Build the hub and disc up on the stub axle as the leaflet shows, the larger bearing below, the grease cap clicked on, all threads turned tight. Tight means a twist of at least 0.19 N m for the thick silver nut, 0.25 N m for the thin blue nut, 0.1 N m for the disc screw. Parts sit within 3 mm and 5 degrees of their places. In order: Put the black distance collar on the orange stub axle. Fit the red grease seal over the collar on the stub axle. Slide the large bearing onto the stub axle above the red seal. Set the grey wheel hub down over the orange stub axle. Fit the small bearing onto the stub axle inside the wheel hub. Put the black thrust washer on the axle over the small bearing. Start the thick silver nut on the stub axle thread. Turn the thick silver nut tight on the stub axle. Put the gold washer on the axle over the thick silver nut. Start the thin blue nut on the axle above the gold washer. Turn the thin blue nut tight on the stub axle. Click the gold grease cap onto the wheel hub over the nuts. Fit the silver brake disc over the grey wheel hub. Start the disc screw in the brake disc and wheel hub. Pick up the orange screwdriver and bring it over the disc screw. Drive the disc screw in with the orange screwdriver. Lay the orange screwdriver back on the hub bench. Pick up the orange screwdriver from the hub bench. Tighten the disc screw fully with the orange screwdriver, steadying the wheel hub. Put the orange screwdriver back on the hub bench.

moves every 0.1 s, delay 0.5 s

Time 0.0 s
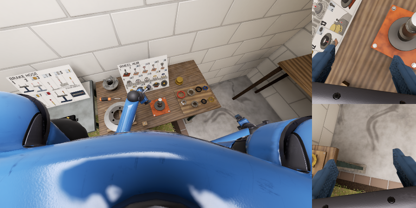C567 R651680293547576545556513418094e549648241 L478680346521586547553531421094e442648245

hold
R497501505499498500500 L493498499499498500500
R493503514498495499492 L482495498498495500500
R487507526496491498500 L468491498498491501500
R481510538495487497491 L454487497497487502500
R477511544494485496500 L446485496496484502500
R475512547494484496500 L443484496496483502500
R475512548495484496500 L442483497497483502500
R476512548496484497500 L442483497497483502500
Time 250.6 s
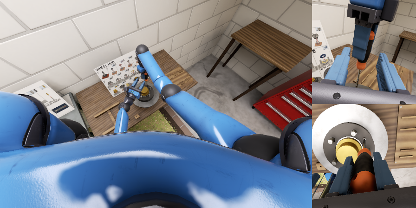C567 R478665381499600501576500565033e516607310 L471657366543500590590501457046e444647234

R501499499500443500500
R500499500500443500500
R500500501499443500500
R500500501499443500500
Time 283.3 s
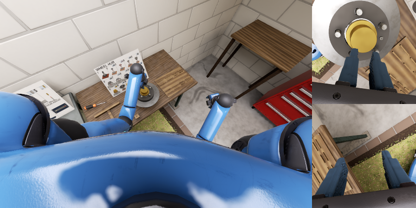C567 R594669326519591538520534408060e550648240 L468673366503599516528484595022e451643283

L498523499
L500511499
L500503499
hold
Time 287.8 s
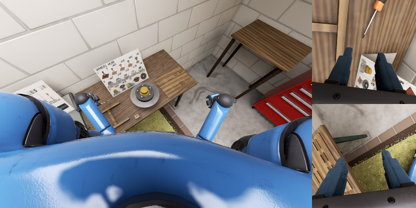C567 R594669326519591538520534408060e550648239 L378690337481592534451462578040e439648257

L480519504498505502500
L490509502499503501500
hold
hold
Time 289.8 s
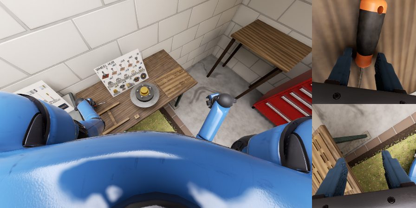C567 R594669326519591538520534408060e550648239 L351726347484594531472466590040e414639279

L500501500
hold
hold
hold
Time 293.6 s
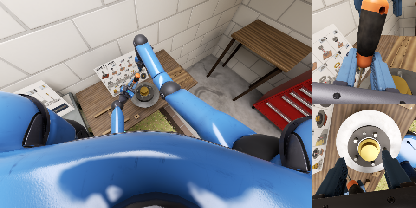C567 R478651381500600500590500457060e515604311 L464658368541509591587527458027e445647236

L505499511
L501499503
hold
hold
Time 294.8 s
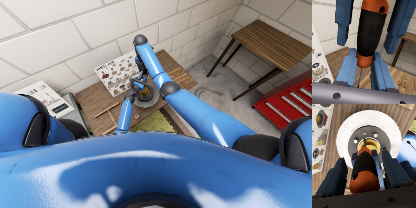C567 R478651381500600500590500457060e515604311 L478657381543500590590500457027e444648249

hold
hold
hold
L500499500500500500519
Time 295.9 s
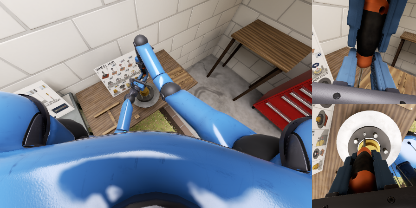C567 R478651381500600501590501457033e515605310 L478657381544500590590500456027e444648249

L495500489
L490501478499500500500
L486503468498499501500
R500499499500504500500 L485507463495499502493
R500499499500523500500 L488516467490499504500
R501499501499543500500 L492524474485499506485
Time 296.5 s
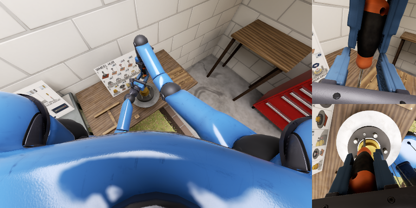C567 R478652381500600501590501457033e515605310 L478656381544500590590500456046e444648247

R501500502499548500500 L493529477482498507500
R501501501500545500500 L494532478480497508500
R500501500500544500500 L494534477478496509500
R500501499500550500500 L492536473477496510500
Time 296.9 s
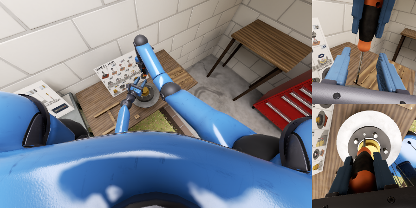C567 R478652381500600501587501450033e515605310 L472660367543507590590500457046e444647233

R500501499500555499500 L492536474478496509500
R500502499500557499500 L495533485482497507500
R499502500501557500500 L498529496488498505500
R500503500501557500500 L502522506494499503500
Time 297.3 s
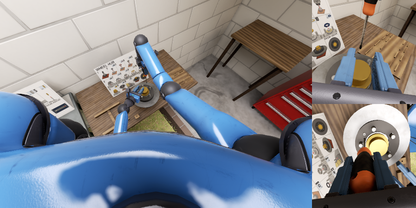C567 R478652381500600500534500406033e515604311 L469673356537537585592499461031e442645226

R500504500500557500500 L504516511
R500504500500557500500 L505512512
R500503500500557500500 L504510509
R500504499500558500500 L502505505
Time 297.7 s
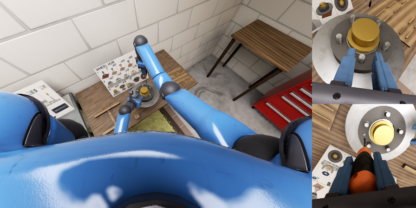C567 R478653381501600500453501412033e515604311 L466688348527564572594500466031e441645228

R500504499500558500500
R500505500501557500500
R500506500501557500500
R500507500500557500500
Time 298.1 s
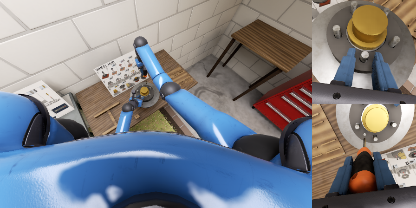C567 R478655381501600500402501480033e515604310 L468695352525567570594500466031e441647233

R500507500500557500500
R500506500500558500500
R500507500500557500500
R500508500501557500500
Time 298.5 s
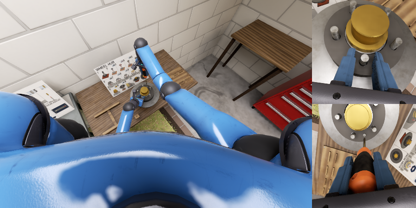C567 R478657381501600500422501563033e515605311 L468696353525567570594500466031e441647234

R500507500501550500500
R500503500500528500500
R500500500500509500500
hold
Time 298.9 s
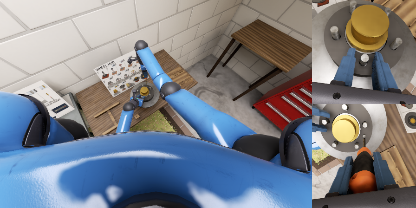C567 R478660381500600499499501600033e515604311 L468696353525567570594500466031e441647234

hold
L500500499500500500469
hold
hold
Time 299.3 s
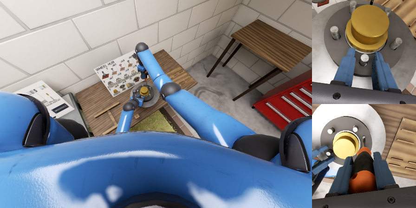C567 R478663381500600499554501584033e515605311 L468696353525567570594500466031e441647234

L500499500
hold
hold
hold
hold
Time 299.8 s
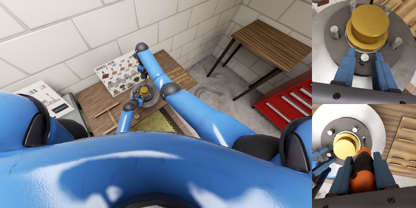C567 R478663381500600500555501584033e515605310 L468696353525567570594500466020e441647233

R499501500
R498502499499499500500
hold
R500500500
R500503500
R500505500
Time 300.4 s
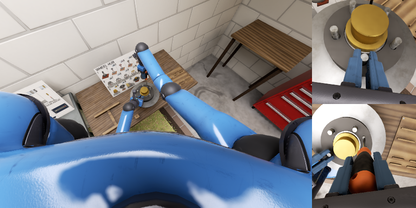C567 R478663381500600500554501584033e515605310 L468696353525567570594500466013e441647233

R500505500
R500504500500499500500
R500503500500492500500
R500502499500485500500
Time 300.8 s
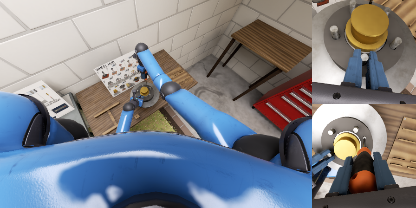C567 R478664381500600499554501584033e515604311 L468696353525567570594500466013e441647233

R500502499500479500500
R500502499500475500500
R500502500500472500500
R500502500500470500500
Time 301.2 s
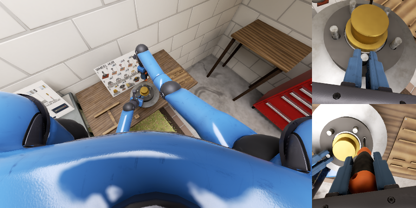C567 R478666381500600498552501585033e515604311 L468696353525567570594500466013e441647234

R500502499500467500500
R500502499500467500500
R500502500500478500500
hold
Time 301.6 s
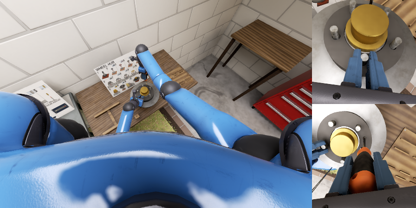C567 R478666381500600498521502598033e515603311 L468696353525567570594500466013e441647234

hold
R500502499500474500500
R500502499500450500500
R500502499500442500500
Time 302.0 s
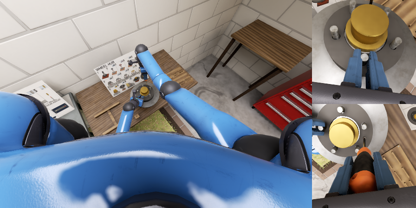C567 R478666381501600498481502598033e514603312 L468696353525567570594500466013e441647234

R500502499500441500500
R500502500500442500500
R500502500500442500500
R501502500500442500500
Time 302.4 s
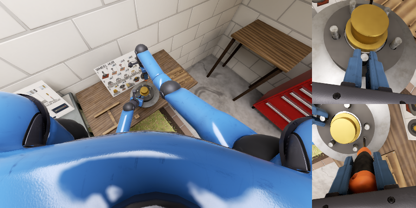C567 R477666381501600498447502585033e514603311 L468696353525567570594500466013e441647234

R501502500500442500500
R500502500501442500500
R500502500501443500500
R500502501500443500500
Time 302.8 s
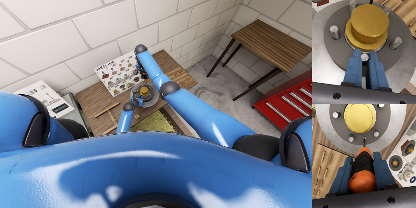C567 R478666381502600499401502514033e514604311 L468696353525567570594500466013e441647234

R500502501500442500500
R500502501501442500500
R500502500501442501500
R500502501500443501500
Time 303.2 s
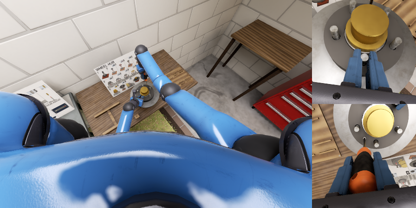C567 R478666381501600501425501434033e515606310 L468696353525567570594500466013e441647234

R499502501500443500500
R499502500500443500500
R499502500500442501500
R499502500500442501500
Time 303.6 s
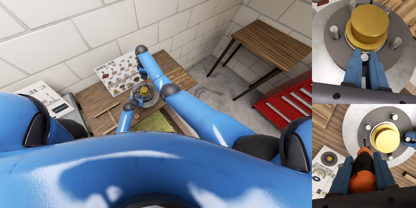C567 R478666381500600501502501400033e515606310 L468696353525567570594500466013e441647234

R499502500500443501500
R499502500500443501500
R499501500500447501500
R499502500500467501500
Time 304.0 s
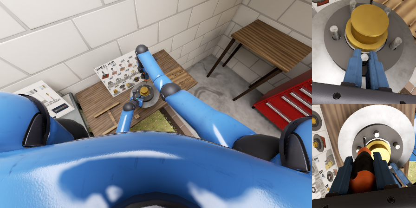C567 R478666381500600500578500437033e515605310 L468696353525567570594500466013e441647234

R500502500500488501500
hold
hold
L500499500500500500510
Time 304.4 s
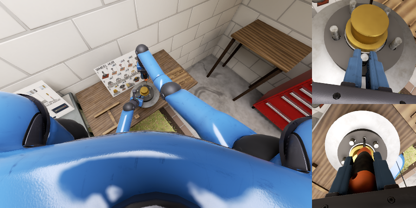C567 R478666381499600499599501516033e515604311 L468696353525567570594500466013e441647234

L500499500500500500509
hold
hold
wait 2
L499501500
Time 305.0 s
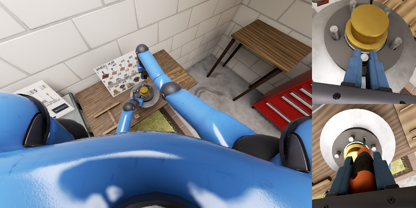C567 R478666381499600499597501526033e515604311 L468696353525567570594500466013e441647234

hold
hold
hold
hold
hold
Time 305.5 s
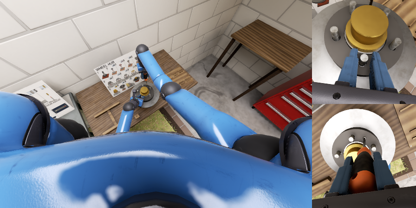C567 R478666381499600499597501526033e515605311 L468696353525567570594500466023e441647234

L498493494
L498489487500500500486
L506498480498502501500
L516508477495505502478
L522514476494506502500
L522517478495506502500
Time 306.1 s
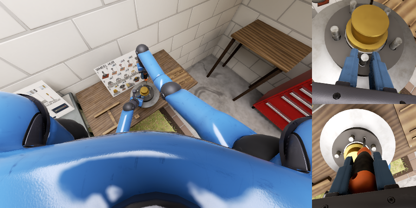C567 R478666381499600499597501526033e515604311 L468695352525567570594500466022e441646233

L515518488496504501500
L508517500497502500500
L503512506499501500500
L499507508
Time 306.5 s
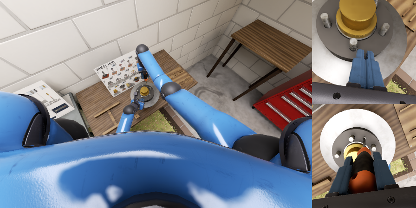C567 R478666381499600499597501526033e515605311 L472696344527571565592500462000e439645229

L498502508
L499500506
L499500505
L499500505
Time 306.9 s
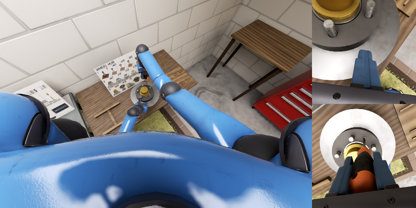C567 R478666381499600499597501526033e515605311 L478703340529575560590500457000e437645229

L499500505
R499502500
hold
hold
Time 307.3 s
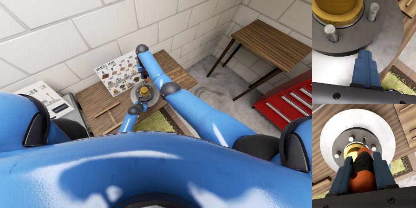C567 R478666381499600499597501526033e515605311 L477704343529575560590500457000e438646232

R499495500499503500500
R500490500499509499500
R500492501499526499500
R500497502500543500500
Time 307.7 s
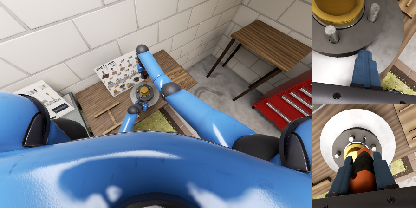C567 R478666382499600500597501526033e515605311 L477704343529575560590500457000e438646233

R500500502500550500500
R500500501500551500500
R499500501500551499500
R499501501500552499500
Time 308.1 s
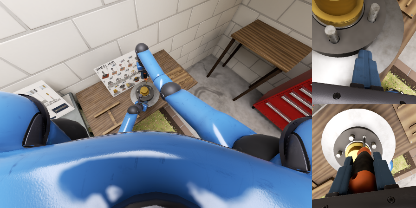C567 R478663381500600499600500507033e515605311 L477704343529575560590500457000e439646233

R499500501500552500500
R500501501500551500500
R500501501500552500500
R500501501500552500500
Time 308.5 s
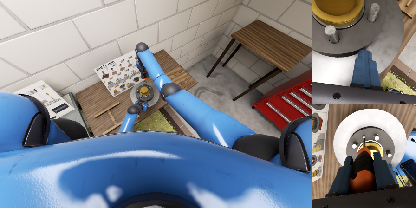C567 R478663381500600500576500435033e515605311 L477704343529575560590500457000e438646233

R499501501500552500500
R499501501500551500500
R499501502500551500500
R499501502500552500500
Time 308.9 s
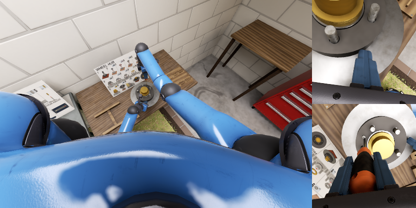C567 R478663381500600500516500401033e515606311 L477704343529575560590499457000e439646233

R499501501500552500500
R500502501500548500500
R500502501500530500500
hold
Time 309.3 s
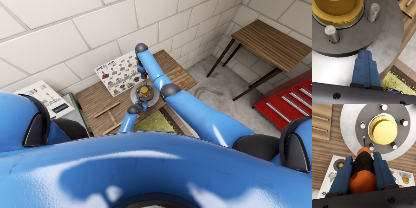C567 R478663381500600501441501419033e515606310 L477704343529575560590499457000e439646233

hold
hold
hold
hold
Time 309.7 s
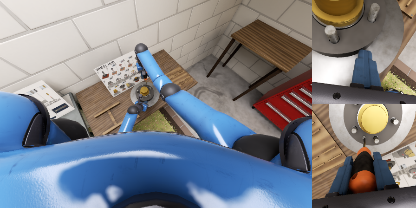C567 R478663381501600501402501479033e515606310 L477704343529575560590499457000e439646233

R499501503
hold
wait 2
R501502501500501499500
R501504500
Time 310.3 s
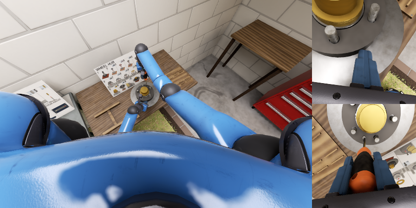C567 R478664381501600501402501482033e515606310 L477704343529575560590499457000e439646233

R500506500
R500507501500497500500
R500506502500478500500
R500503502500458500500
R500503502500449500500
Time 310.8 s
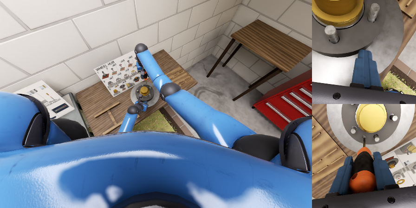C567 R478664381501600501402501483033e515605311 L477704343529575560590499457000e439646233

R500503502500447500500
R500503502500447500500
R500503501500447500500
R500503501499447500500
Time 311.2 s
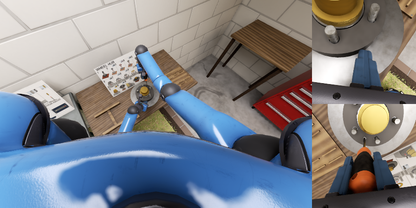C567 R478666381501600501408501461033e515606311 L477705343529575560590500457000e439646233

R499503501499447500500
R499503501499447500500
R500503501499447500500
R500503501499446501500
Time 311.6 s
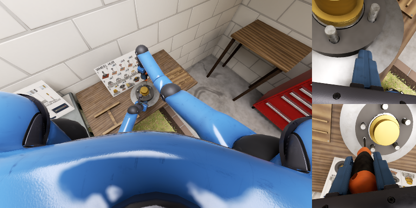C567 R478666381500600501464501407033e515606310 L477704343529575560590500457000e439646233

R500503501499447501500
R499503500499447500500
R499503500499447500500
R500503500499447500500
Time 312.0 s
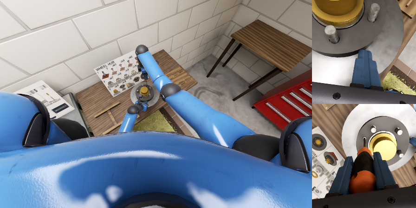C567 R478666381500600501533501406033e515606311 L477704343529575560590500457000e439646233

R500503500499450500500
R500503500499469500500
hold
hold
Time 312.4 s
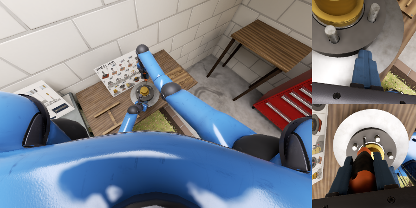C567 R478666382499600500595501468033e515605311 L477704343529575560590500457000e438646233

hold
L499500506
L499500507
L498500508
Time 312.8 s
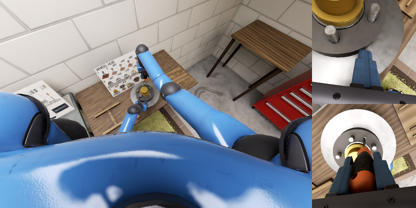C567 R478666382499600500597501525033e515605311 L477704343529575560590500457000e439646233

L498500509
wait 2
L498499509
R500503501 L498498509
L498497509
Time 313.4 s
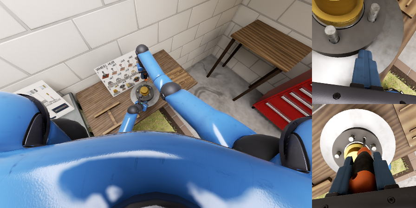C567 R478666382499600500597501525033e515605312 L477704344529575559590499456000e439646234

L498496509
L498495509
L498494509
L499495508
hold
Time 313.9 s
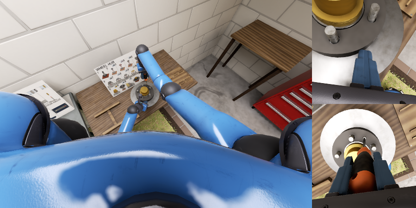C567 R478666382499600500597501525033e515605312 L477704344530575559590499456000e439646234

hold
L500497506
L500499504
L500500501502500500500
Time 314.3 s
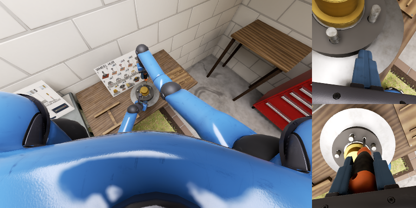C567 R478666381499600499597501525033e515604311 L477704344529576558590499456000e439646234

L501500497
L502500493
L502500492
hold
hold
